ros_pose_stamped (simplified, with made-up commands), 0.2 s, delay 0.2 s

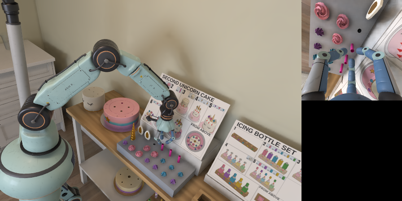R 532 -143 72, 0 0 -100, 97 26 0, 27, tips 0 -21 147, 19 11 147, -19 11 146. Base. Camera 58 -828 845, 41 74 -54, 90 -43 8
pose: {position: {x: 0.5321, y: -0.1431, z: 0.0720}, orientation: {x: 0.607, y: 0.794, z: 0.000, w: 0.001}}
gripper: {position: 0.0275}
thumb: {thumb_x: 0.0000, thumb_y: -0.0213, thumb_z: 0.1466}
index: {index_x: 0.0192, index_y: 0.0109, index_z: 0.1468}
middle: {middle_x: -0.0188, middle_y: 0.0110, middle_z: 0.1464}
base: {forward: 0.0000, left: 0.0000, turn_left: 0.000}

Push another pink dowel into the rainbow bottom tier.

pose: {position: {x: 0.5346, y: -0.1418, z: 0.0410}, orientation: {x: 0.611, y: 0.792, z: 0.000, w: 0.000}}
gripper: {position: 0.0217}
thumb: {thumb_x: 0.0000, thumb_y: -0.0205, thumb_z: 0.1461}
index: {index_x: 0.0175, index_y: 0.0104, index_z: 0.1459}
middle: {middle_x: -0.0176, middle_y: 0.0097, middle_z: 0.1459}
base: {forward: 0.0000, left: -0.0002, turn_left: 0.000}
